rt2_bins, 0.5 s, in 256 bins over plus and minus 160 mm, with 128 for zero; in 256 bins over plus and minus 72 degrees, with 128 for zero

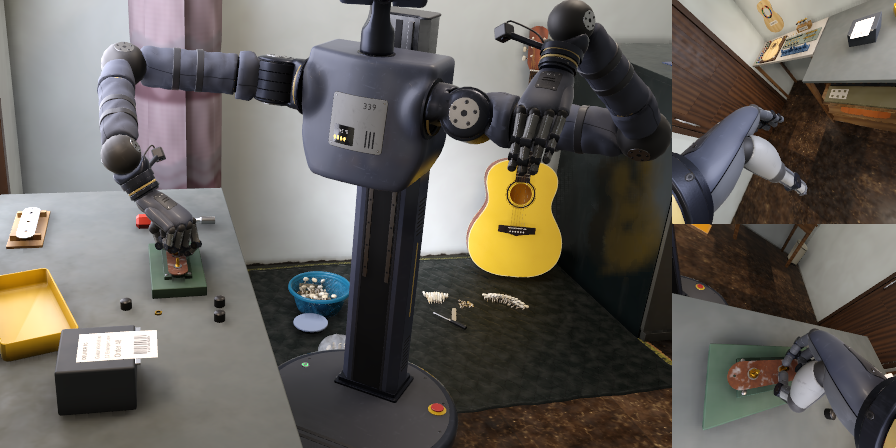R 470 -206 37, 0 0 -100, -13 99 0, 2, tips 17 34 106, 18 57 107, 6 45 62, -10 43 56, -22 42 51. L 374 410 346, 0 0 -100, -100 0 0, 96, tips 15 12 123, 21 -106 124, 4 -106 125, -13 -107 122, -28 -104 102. Camera 1607 669 740, -83 -39 -40, -45 89 6

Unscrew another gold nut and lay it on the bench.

0 126 129 128 128 128 234 255 128 128 128 128 128 128 128 128 128 128 128 128 128 128 128 128 128 128 128 128 128 0 128 128 128 128 128 128 128 128 128 128 128 128 128 128 128
